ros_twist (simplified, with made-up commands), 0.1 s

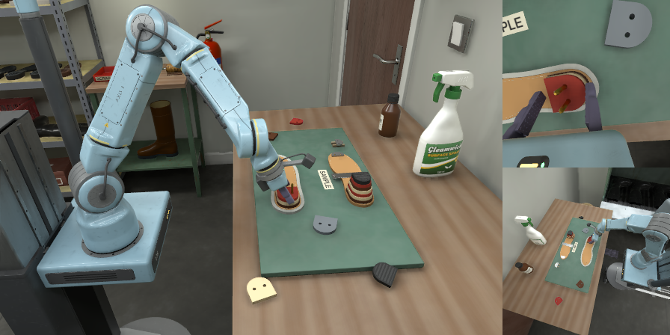R 548 -53 54, 45 1 -89, 2 -100 0, 66. Base. Camera 456 -762 584, 0 85 -52, 100 -3 -4

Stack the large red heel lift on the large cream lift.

twist: {linear: {x: -0.003, y: -0.009, z: 0.065}, angular: {x: 0.00, y: 0.00, z: 0.00}}
gripper: {position: 0.066}
cmd_vel: {linear: {x: 0.000, y: 0.000}, angular: {z: 0.00}}
